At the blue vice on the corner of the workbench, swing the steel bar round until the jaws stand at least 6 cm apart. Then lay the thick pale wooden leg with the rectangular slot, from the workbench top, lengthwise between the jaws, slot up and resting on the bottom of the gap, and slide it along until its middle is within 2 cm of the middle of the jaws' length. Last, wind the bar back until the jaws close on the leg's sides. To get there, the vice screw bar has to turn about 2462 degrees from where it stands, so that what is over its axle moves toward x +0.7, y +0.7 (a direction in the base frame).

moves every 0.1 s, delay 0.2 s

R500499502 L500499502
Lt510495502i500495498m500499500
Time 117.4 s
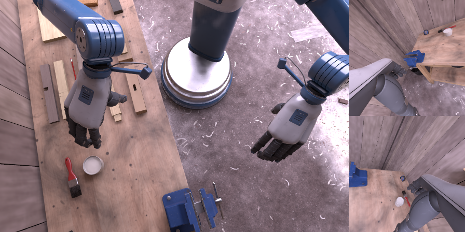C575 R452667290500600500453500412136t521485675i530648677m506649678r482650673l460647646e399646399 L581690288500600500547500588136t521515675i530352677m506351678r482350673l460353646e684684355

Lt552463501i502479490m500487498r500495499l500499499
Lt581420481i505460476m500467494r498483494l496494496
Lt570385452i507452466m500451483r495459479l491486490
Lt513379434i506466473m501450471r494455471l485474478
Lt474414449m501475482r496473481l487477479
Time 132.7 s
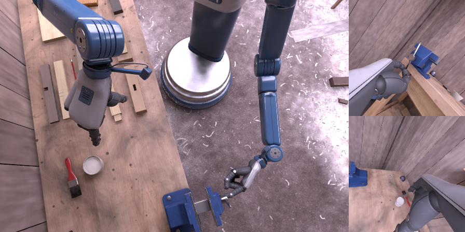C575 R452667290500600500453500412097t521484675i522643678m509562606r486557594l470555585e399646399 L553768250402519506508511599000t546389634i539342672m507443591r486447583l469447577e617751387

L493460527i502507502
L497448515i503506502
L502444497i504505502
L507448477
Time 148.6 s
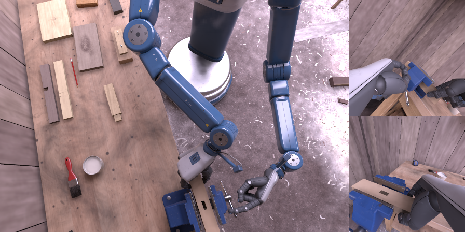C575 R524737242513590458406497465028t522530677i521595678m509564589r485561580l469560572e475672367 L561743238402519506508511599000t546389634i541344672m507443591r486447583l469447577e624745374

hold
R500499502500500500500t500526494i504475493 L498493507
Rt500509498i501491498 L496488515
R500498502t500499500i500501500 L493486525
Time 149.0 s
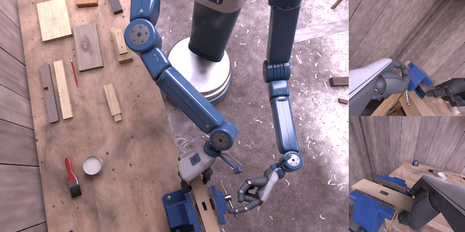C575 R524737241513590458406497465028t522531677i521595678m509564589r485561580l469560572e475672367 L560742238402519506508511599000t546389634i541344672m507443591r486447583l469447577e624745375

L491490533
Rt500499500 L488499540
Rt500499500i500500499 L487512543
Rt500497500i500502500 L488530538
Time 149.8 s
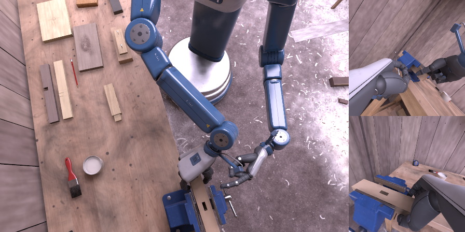C575 R524737242513590458406497465039t522523677i521605678m509562593r486559583l469558575e476672367 L554755262402519505507512599000t546389634i541343672m507443591r486447583l469447577e621753398

R498483504t500499500i500503500m500501510r500500503l501500505e496490498 L512531458i496498499
R498475507t500501500m500502504r499500503 L514510449
R497469510r499500503l501500502 L513489449i496494498
R495465518t500501500r500500503l500500502 L510465458i495492497
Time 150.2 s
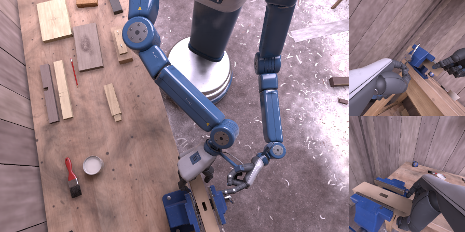C575 R524731243513590458406497465046t521520677i521612678m509562606r486558589l470556582e472669366 L558768247402517506508513599000t546389634i543351674m507443591r486447583l469447577e617749382

R492462524r500500503e475486501 L506450472i496490497
R491464527r500500503l501499502 L500442493i499490496
R492468525 L495442512i502490496
R495475521e485484501 L490453531i506493497
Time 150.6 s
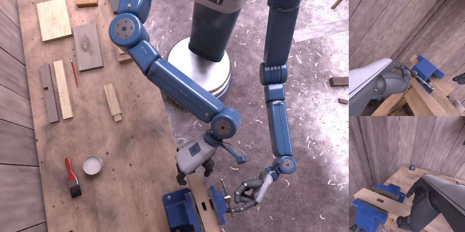C575 R521717251513590457406497466045t521520677i521612678m509562605r486557593l469556584e461664367 L561752235402518506508510599000t546389634i534345673m507443591r486447583l469447577e621744371

R496480517e489477499 L487468544i507497499
R496485512e493481499 L485492551i508501500
R497490508 L484512551i504506503
R498495505 L487534541i505509504
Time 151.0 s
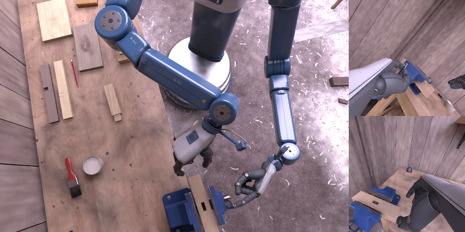C575 R519708257513589457406497466045t521520677i521612678m509562605r486557593l470555585e454657367 L556739250402520505507509599000t546389634i538332667m507443591r486447583l469447577e627748386

L491548527i502514507
L497556507i500514507
L500557488i496515507
L506547469
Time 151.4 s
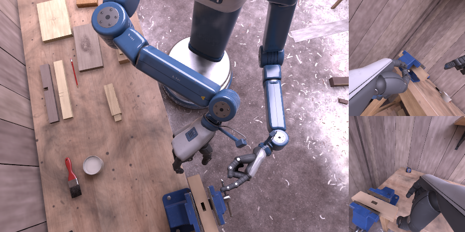C575 R519707259513590458406497465045t521520677i521612678m509562605r486557593l470555585e454656367 L553754261402519504507513599000t546389634i552334667m507443591r486447583l469447577e621753398

R500500499 L509533456i489511505
L511509449i488505502
R500499501 L513485450i491500500
L509463461i494494498
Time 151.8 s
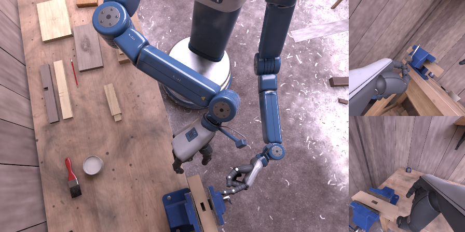C575 R519708258513590458406497465045t521520677i521612678m509562605r486557593l470555585e454656367 L557767245402517505508514599000t546389634i545356676m507443591r486447583l469447577e616749380

L504450476i495488497
L498443497i498485496
L493444516i500485496
L488457535i502492498
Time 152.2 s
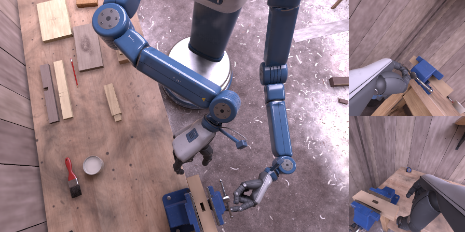C575 R519708258513590458406497465045t521520677i521612678m509562605r486557593l470555585e453656367 L559751235402519506508510599000t546389634i532352675m507443591r486447583l469447577e621744371

L486473546i505495498e511511535
L484497552i506500500
L484517550i507505502
R499498501 L487537539i506508503
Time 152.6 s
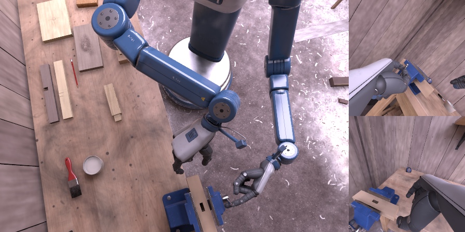C575 R519708258513590458406497465045t521520677i521612678m509562605r486557593l470555585e453656367 L555739248402520505507509599000t546389634i533334668m507443591r486447583l469447577e627747382

L491550524i504516507
L497557503i502517507
L501556484i497517507
R500500500 L506544466i494514506
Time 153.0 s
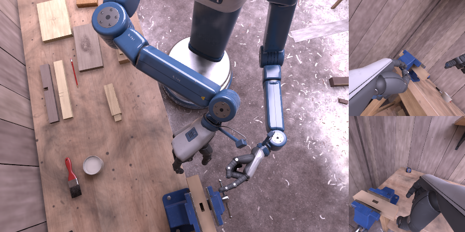C575 R519707258513590458406497465045t521520677i521612678m509562605r486557593l470555585e454656367 L552755260402519504506514599000t546389634i550336668m507443591r486447583l469447577e621753397

R500500500 L509528454i491509504
L513501448i492502501
L512480452i493499500
L508459465i495491498
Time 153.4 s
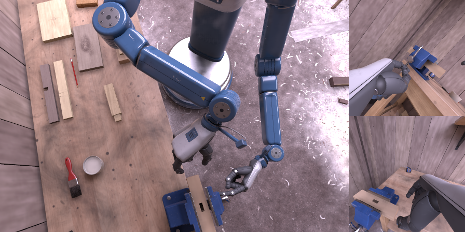C575 R519708258513590458406497465045t521520677i521612678m509562605r486557593l470555585e454656367 L556767244402517505508513599000t546389634i544358676m507443591r486447583l469447577e617748379

L503448481i496485496
L497443501i499483495
L492446520i501487496
L488460538i502492497
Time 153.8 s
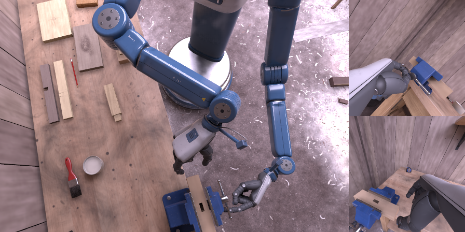C575 R519708258513590458406497465045t521520677i521612678m509562605r486557593l470555585e453656367 L558750235402519506508510599000t546389634i533350674m507443591r486447583l469447577e622744371

L485477549i504496499
L483501552i505502501
R499499502 L485521548i506504502
L488541536i505511505
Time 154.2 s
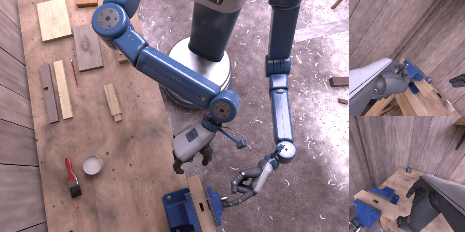C575 R519707258513590458406497465045t521520677i521612678m509562605r486557593l470555585e453656367 L552740251402520505507510599000t546389634i535332667m507443591r486447583l469447577e627749387

L493553520i505514506
L499557498i501516507
L503554479i497516508
L507540462i494514506
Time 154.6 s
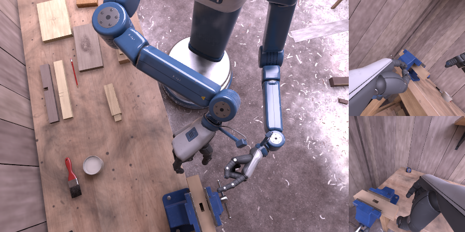C575 R519707259513590458406497465045t521520677i521612678m509562605r486557593l470555585e454656367 L550757259402519504507514599000t546389634i551336668m507443591r486447583l469447577e620752396

L509523452i490510504
R500499501 L512496448i492503501
L511476454i493496499
R500497503 L507462468i495491497
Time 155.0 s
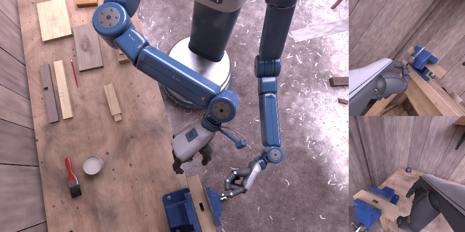C575 R519708258513590458406497465045t521520677i521612678m509562605r486557593l470555585e454656367 L555766242402517505508513599000t546389634i544360677m507443591r486447583l469447577e616748377

L503457482i495487496
L499460495i498486496
L498467502i500492498
L498476506i501491497
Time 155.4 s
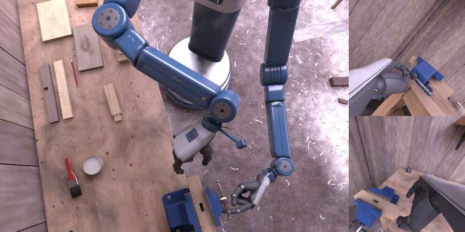C575 R519708258513590458406497465045t521520677i521612678m509562605r486557593l470555585e454656367 L557754233402519506508511599000t546389634i535354675m507443591r486447583l469447577e619744369

L498482507i502491497
R500498502 L498486505i506491497
R499498502 Li510493498
L500491503i512496499
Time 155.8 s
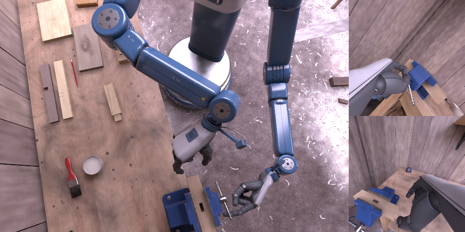C575 R519708258513590458406497465045t521520677i521612678m509562605r486557593l470555585e453656367 L556746234402519506508508599000t546389634i528342671m507443591r486447583l469447577e623744371

Li513498500
Li515500500
Li515501500
Li516502500
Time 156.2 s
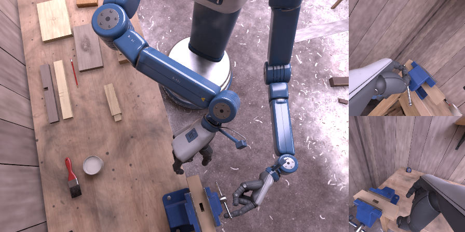C575 R519708258513590458406497465045t521520677i521612678m509562605r486557593l470555585e453656367 L556745235402518506508506599000t546389634i531338670m507443591r486447583l469447577e624744371

Li516503500
R499497504 Li516505501
Li516505501
Li516505502
Li516506502
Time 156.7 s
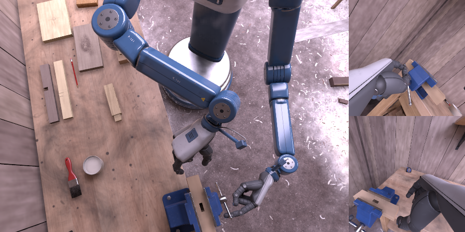C575 R519707258513590458406497465045t521520677i521612678m509562605r486557593l470555585e453656367 L556746235402518507508505600000t546389634i535340670m507443591r486447583l469447577e624744371

Li517507502
R500498503 L499495501i517508501
L500501498i518508501
L502505498i516508501
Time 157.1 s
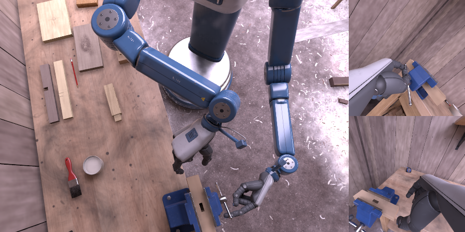C575 R519707258513590458406497465045t521520677i521612678m509562605r486557593l470555585e453656367 L557746234402518506507505600000t546389634i540342672m507443591r486447583l469447577e624743371

L504508499
L510508502i511504500
L518507505
L527504509i504502500
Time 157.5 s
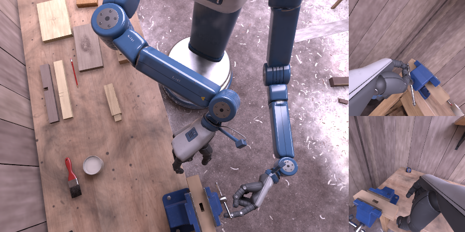C575 R519707258513590458406497465045t521520677i521612678m509562605r486557593l470555585e453656367 L558750233402518507508508599000t546389634i552347672m507443591r486447583l469447577e622743369

R500498502 L534502512i501501501
L538501513i494498500
L539503513i490496500
R499499501 L535502512i491497500
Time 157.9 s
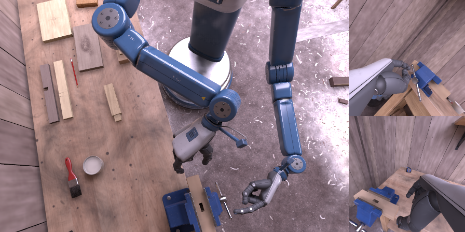C575 R519707259513590458406497465045t521520677i521612678m509562605r486557593l470555585e453656367 L572751237402519506508511599000t546389634i554348673m507443591r486447583l469447577e628743373

L529501510i491497500
L519498507
hold
hold
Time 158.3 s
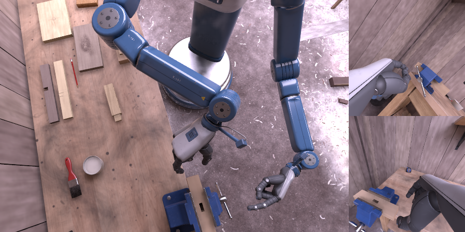C575 R519707258513590458406497465045t521520677i521612678m509562605r486557593l470555585e453656367 L584752240402519506508511599000t546389634i542344673m507443591r486447583l469447577e634742376

R499499501
hold
hold
hold
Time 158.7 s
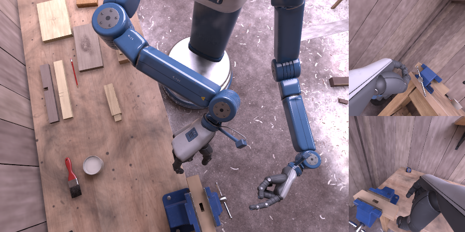C575 R519708258513590458406497465045t521520677i521612678m509562605r486557593l470555585e453656367 L584752240402519506508511599000t546389634i541344673m507443591r486447583l469447577e634742376

hold
hold
R499498502
L500498501
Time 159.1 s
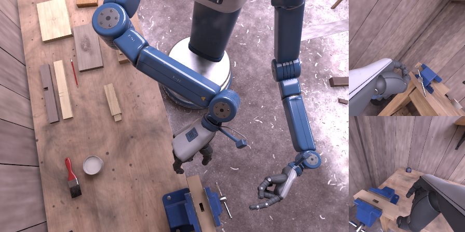C575 R519707258513590458406497465045t521520677i521612678m509562605r486557593l470555585e453656367 L584752240402519506508511599000t546389634i541344673m507443591r486447583l469447577e634742376

hold
hold
hold
hold
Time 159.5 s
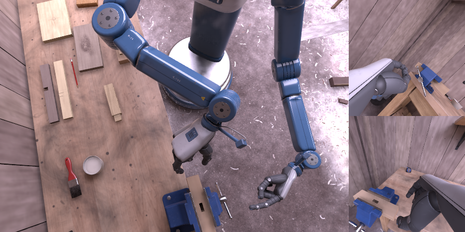C575 R519707258513590458406497465045t521520677i521612678m509562605r486557593l470555585e453656367 L584752240402519506508511599000t546389634i541344673m507443591r486447583l469447577e634742375

done
